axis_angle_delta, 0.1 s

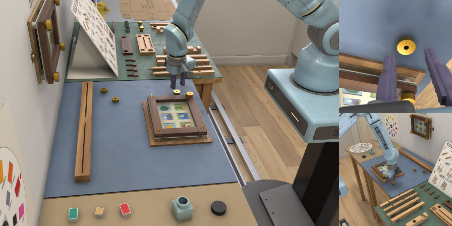R 501 -145 44, 0 0 -100, -87 -50 0, 33. Base. Camera 718 887 640, -16 -81 -56, -99 16 6

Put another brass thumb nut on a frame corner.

position: 0.0 0.1 -1.9; rotation: 0.94 -0.35 -0.01 0.4
base: 0.0 0.0 0.0
